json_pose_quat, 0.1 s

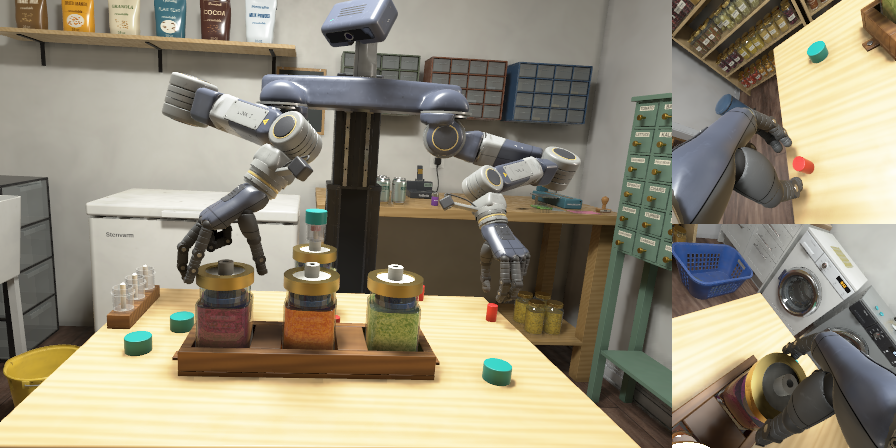R 583 -257 968, -1 0 -100, 37 -93 0, 96, tips 15 -10 124, 24 104 125, 6 106 126, -10 40 59, -22 40 53. L 396 259 884, -1 -2 -100, -97 -24 1, 40, tips 15 -19 124, 23 -74 126, 6 -75 125, -10 -40 66, -21 -39 59. Base. Camera 1277 -132 1187, -98 6 -19, 5 100 5
{"right": {"position": [0.583, -0.257, 0.968], "rotation": [0.000, 0.982, 0.190, -0.005], "gripper": 0.096, "thumb": [0.015, -0.010, 0.124], "index": [0.024, 0.104, 0.125], "middle": [0.006, 0.106, 0.126], "ring": [-0.010, 0.040, 0.059], "little": [-0.022, 0.040, 0.053]}, "left": {"position": [0.396, 0.259, 0.884], "rotation": [0.008, 0.786, -0.618, 0.003], "gripper": 0.040, "thumb": [0.015, -0.019, 0.124], "index": [0.023, -0.074, 0.126], "middle": [0.006, -0.075, 0.125], "ring": [-0.010, -0.040, 0.066], "little": [-0.021, -0.039, 0.059]}, "base": [0.000, 0.000, 0.000]}

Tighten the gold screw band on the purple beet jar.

{"right": {"position": [0.583, -0.258, 0.969], "rotation": [-0.003, 0.924, 0.382, -0.005], "thumb": [0.015, -0.011, 0.124], "index": [0.024, 0.105, 0.125], "middle": [0.007, 0.107, 0.125], "ring": [-0.010, 0.041, 0.062], "little": [-0.022, 0.040, 0.057]}, "left": {"rotation": [0.007, 0.786, -0.618, 0.002], "gripper": 0.041, "ring": [-0.010, -0.040, 0.065]}}
